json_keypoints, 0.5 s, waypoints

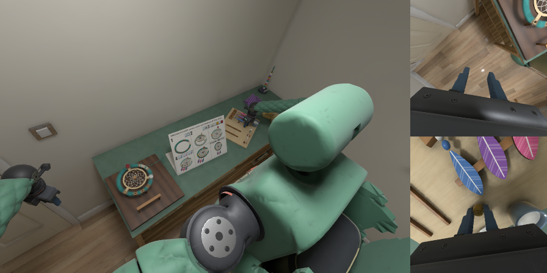R 593 -723 26, 0 0 -100, 1 -100 0, 23. L 585 593 287, 0 0 -100, -75 -66 0, 42. Base. Camera 62 371 1130, 43 -49 -76, -61 -78 16
{"right": {"points": [593.4, -723.2, 146.1, 592.8, -701.6, 26.2, 593.4, -744.4, 26.1]}, "left": {"points": [585.0, 593.6, 406.7, 561.9, 572.9, 286.7, 608.1, 613.6, 286.6]}, "base": [0.0, 0.0, 0.000]}

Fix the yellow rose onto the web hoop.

{"right": {"points": [593.3, -722.4, 193.0, 593.1, -713.0, 73.0, 593.4, -733.0, 73.1]}, "left": {"points": [585.1, 593.3, 406.8, 562.0, 572.5, 286.8, 608.3, 613.3, 286.7]}, "base": [0.1, -0.1, -0.001]}
